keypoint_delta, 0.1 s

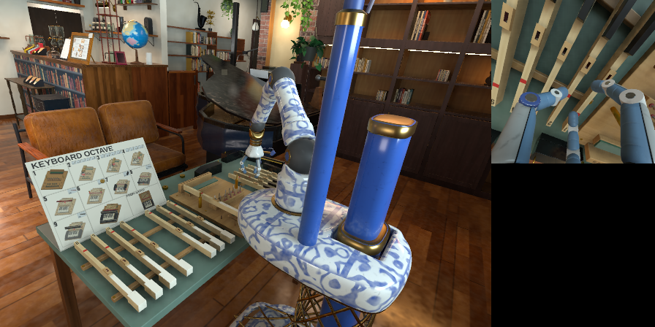R 83 581 1296, 0 100 0, -61 1 -79, 49, tips 0 -18 146, 34 20 146, -34 20 147. Base. Camera 650, 3 38 92, 100 -8 0

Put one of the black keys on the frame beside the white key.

R507503505496500498501501506i500500500m500500500
